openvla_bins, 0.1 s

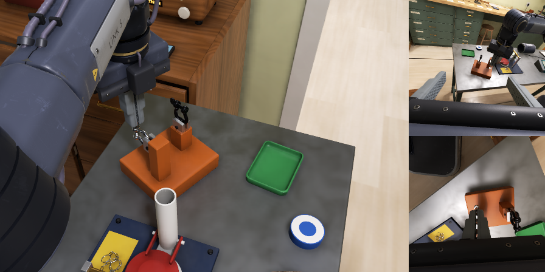R -107 -30 623, -2 69 72, 76 -46 46, 2. L -250 -352 666, 68 73 -8, -57 45 -69, 110. Camera 555, 3 -69 -72

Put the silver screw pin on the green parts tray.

128 128 128 128 120 121 0 128 128 128 128 128 128 255
